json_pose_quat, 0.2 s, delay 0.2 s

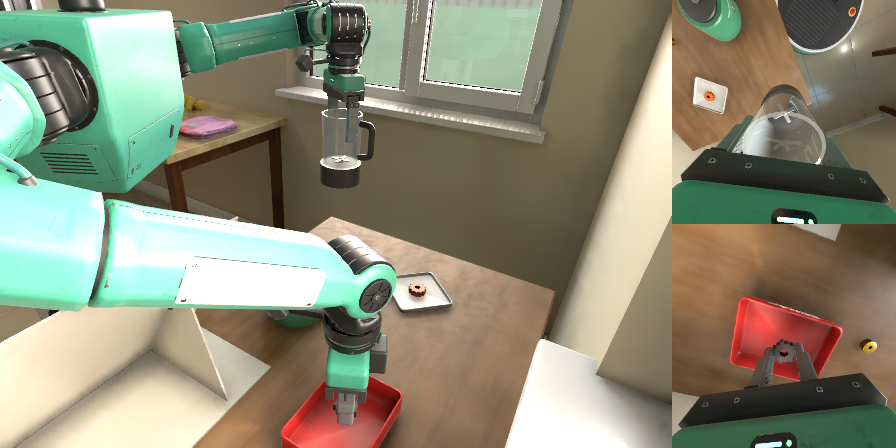R 547 -433 854, 0 0 -100, 5 100 0, 30. L 516 84 1073, 0 0 -100, -43 90 0, 87. Base. Camera 538 -798 1329, -3 87 -49, 100 5 3
{"right": {"position": [0.547, -0.433, 0.854], "rotation": [0.000, 0.027, 1.000, -0.001], "gripper": 0.030}, "left": {"position": [0.516, 0.084, 1.073], "rotation": [0.001, -0.219, 0.976, 0.001], "gripper": 0.087}, "base": [0.000, 0.000, 0.000]}

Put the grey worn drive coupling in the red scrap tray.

{"right": {"position": [0.545, -0.432, 0.819], "rotation": [0.000, 0.027, 1.000, 0.000], "gripper": 0.021}, "left": {"position": [0.516, 0.084, 1.074], "gripper": 0.070}}
